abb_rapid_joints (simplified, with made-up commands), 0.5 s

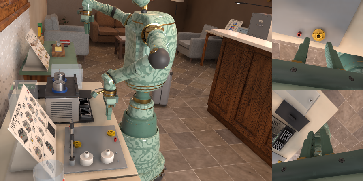R joints 122 80 -99 119 -123 129 -151, 359 -383 431, 0 1 -100, -57 -82 0, 14. L joints 78 78 -113 122 83 -71 72, 306 366 134, -1 0 -100, 1 -100 0, 34. Torso joints 375. Base. Camera 528 1486 762, -28 -88 -38, -96 26 10
T_ROB_R: MoveAbsJ [122.3,80.0,-99.1,119.4,-123.1,128.9,-150.7], v10, fine, tool0;
T_ROB_R: g_MoveTo 13.8;
T_ROB_L: MoveAbsJ [78.4,77.9,-112.6,121.9,83.5,-70.7,71.7], v10, fine, tool0;
T_ROB_L: g_MoveTo 34.0;
Set_torso [375.0];
Set_base [0.0,0.0,0.0];

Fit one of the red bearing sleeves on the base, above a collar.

T_ROB_R: MoveAbsJ [122.3,79.9,-99.1,119.4,-123.2,128.9,-150.7], v10, fine, tool0;
T_ROB_L: MoveAbsJ [69.4,81.3,-115.7,113.0,73.9,-53.9,59.2], v200, fine, tool0;
Set_base [0.0,-0.1,0.0];
